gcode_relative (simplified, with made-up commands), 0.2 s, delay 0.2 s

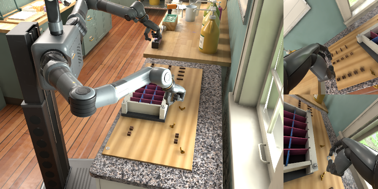R 614 -169 119, 1 1 -100, 79 61 1, 4, tips 17 31 108, 25 57 109, 6 45 65, -13 42 58. L 522 363 217, 0 0 -100, -100 10 0, 9, tips 17 -29 108, 25 -64 109, 6 -44 75, -13 -40 67. Base. Camera 474 -1245 874, -1 84 -55, 100 2 0

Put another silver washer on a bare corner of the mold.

T1 G91 G1 X-20.1 Y41.4 Z0.7 A0.5 B-0.8 C-0.1 S0.5
T2 G91 G1 X0.0 Y0.0 Z0.0 A0.0 B0.0 C0.0 S9.0
